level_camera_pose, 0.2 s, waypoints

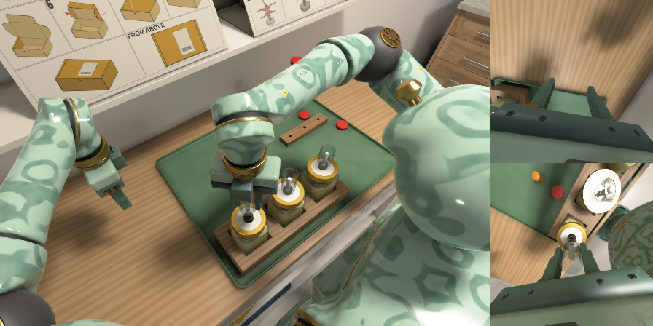R -13 451 254, 0 100 -1, 99 0 -15, 33. L -295 482 300, -1 100 -1, -59 0 81, 60. Base. Camera 662, -3 79 61, 100 4 0
R497613314500600499599500485033 L426620325499600499441500581060 B500500500

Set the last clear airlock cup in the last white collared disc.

R497622314499600500599501484030
